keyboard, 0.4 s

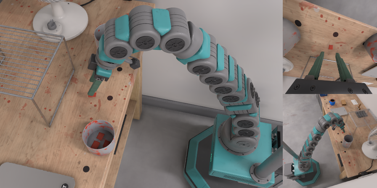R -151 739 491, -41 91 1, -2 0 -100, 39. Camera 1671, 0 85 53, 100 0 0

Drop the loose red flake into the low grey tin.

> a4 f18 s1 l2
